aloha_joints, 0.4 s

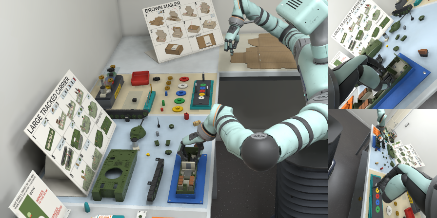R joints 14 78 36 120 149 -112 17, 387 -351 201, 0 0 -100, 54 84 0, 0, tips 18 37 68, 15 40 104, 5 36 62. L joints 92 76 -81 129 72 -80 107, 513 182 57, 2 -1 -100, -100 5 -2, 25, tips 12 -21 104, 18 -58 105, 4 -58 105. Torso joints 149. Base. Camera 367 1271 919, 17 -84 -52, -98 -15 -9
[1.605, 1.318, -1.419, 2.251, 1.262, -1.391, 1.863, 0.31, 0.012, -0.021, 0.104, 0.018, -0.058, 0.105, 0.004, -0.058, 0.105, 0.251, 1.370, 0.636, 2.089, 2.598, -1.963, 0.292, 0.00, 0.018, 0.037, 0.068, 0.015, 0.040, 0.104, 0.005, 0.036, 0.062, 0.149, 0.000, 0.000, 0.000]

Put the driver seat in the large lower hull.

[1.618, 1.323, -1.413, 2.252, 1.284, -1.397, 1.856, 0.30, 0.012, -0.020, 0.104, 0.017, -0.058, 0.105, 0.004, -0.058, 0.105, 0.251, 1.370, 0.635, 2.089, 2.597, -1.963, 0.292, 0.00, 0.018, 0.037, 0.067, 0.014, 0.040, 0.105, 0.005, 0.037, 0.062, 0.149, 0.000, 0.000, 0.000]
